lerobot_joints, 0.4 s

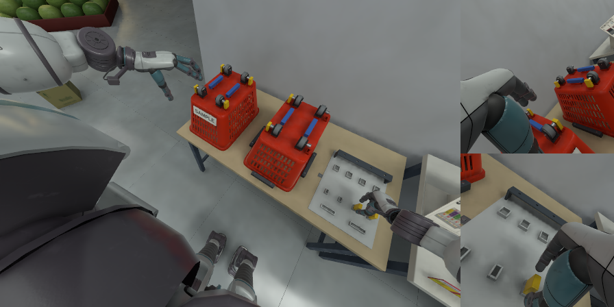R joints 84 74 -123 108 10 -37 98, 521 -454 54, -1 1 -100, 99 -16 -1, 24, tips 21 27 153, 22 89 155, 9 54 93. L joints 84 105 -89 123 141 -25 -63, 481 430 417, 31 -29 -91, -68 60 -42, 119, tips 21 14 152, 30 -130 154, 6 -130 154. Torso joints 552. Base. Camera 109 31 808, 43 23 -87, 47 -88 0
{"right_j1.pos": 83.5, "right_j2.pos": 73.7, "right_j3.pos": -122.5, "right_j4.pos": 108.4, "right_j5.pos": 9.7, "right_j6.pos": -36.6, "right_j7.pos": 98.2, "right_grip.pos": 21, "right_thumb_x.pos": 21.4, "right_thumb_y.pos": 26.6, "right_thumb_z.pos": 153.3, "right_index_x.pos": 22.1, "right_index_y.pos": 89.2, "right_index_z.pos": 154.8, "right_middle_x.pos": 8.6, "right_middle_y.pos": 53.8, "right_middle_z.pos": 92.9, "left_j1.pos": 83.8, "left_j2.pos": 104.9, "left_j3.pos": -88.6, "left_j4.pos": 123.1, "left_j5.pos": 140.6, "left_j6.pos": -25.2, "left_j7.pos": -63.2, "left_grip.pos": 100, "left_thumb_x.pos": 21.3, "left_thumb_y.pos": 13.6, "left_thumb_z.pos": 151.9, "left_index_x.pos": 29.9, "left_index_y.pos": -129.6, "left_index_z.pos": 153.6, "left_middle_x.pos": 5.8, "left_middle_y.pos": -130.1, "left_middle_z.pos": 154.5, "t1.pos": 552.0, "forward.pos": 0.0, "left.pos": 0.0, "turn_left.pos": 0.0}

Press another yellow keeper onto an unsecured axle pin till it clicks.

{"right_j1.pos": 82.6, "right_j2.pos": 73.3, "right_j3.pos": -122.2, "right_j4.pos": 107.7, "right_j5.pos": 8.7, "right_j6.pos": -36.4, "right_j7.pos": 99.1, "right_grip.pos": 20, "right_thumb_x.pos": 21.2, "right_thumb_y.pos": 26.7, "right_thumb_z.pos": 153.5, "right_index_x.pos": 21.8, "right_index_y.pos": 89.4, "right_index_z.pos": 154.8, "right_middle_x.pos": 8.6, "right_middle_y.pos": 53.8, "right_middle_z.pos": 93.0, "left_j1.pos": 83.8, "left_j2.pos": 104.9, "left_j3.pos": -88.7, "left_j4.pos": 123.1, "left_j5.pos": 140.6, "left_j6.pos": -25.2, "left_j7.pos": -63.2, "left_grip.pos": 100, "left_thumb_x.pos": 21.3, "left_thumb_y.pos": 13.5, "left_thumb_z.pos": 151.9, "left_index_x.pos": 29.9, "left_index_y.pos": -129.6, "left_index_z.pos": 153.6, "left_middle_x.pos": 5.7, "left_middle_y.pos": -130.1, "left_middle_z.pos": 154.5, "t1.pos": 552.0, "forward.pos": 0.0, "left.pos": 0.0, "turn_left.pos": 0.0}
